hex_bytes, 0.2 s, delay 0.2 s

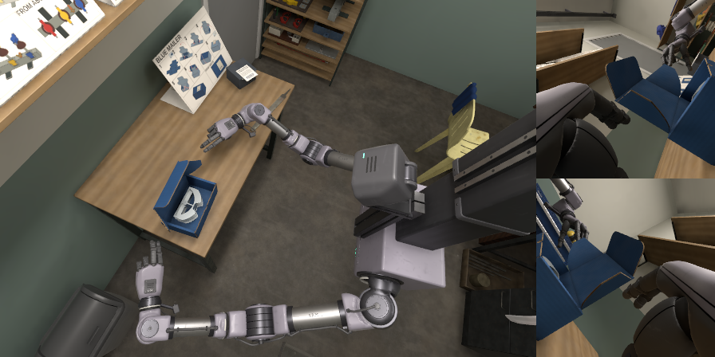R -142 982 598, -74 60 -32, -27 -69 -67, 94, tips 15 -6 124, 26 104 125, 5 102 125, -11 40 66, -27 37 59. L -294 984 141, -39 59 71, -19 70 -69, 92, tips 15 6 124, 25 -98 127, 5 -104 125, -11 -40 66, -27 -38 59. Base. Camera 1940, 9 90 42, 99 -10 0

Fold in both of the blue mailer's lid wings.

7E48368267DA8D49B850B8018048037F67A780B8007A28008008008008008008007ED7DC81581E8CA65D4E58017E180480882A7FF800855800800800800800800800800800800
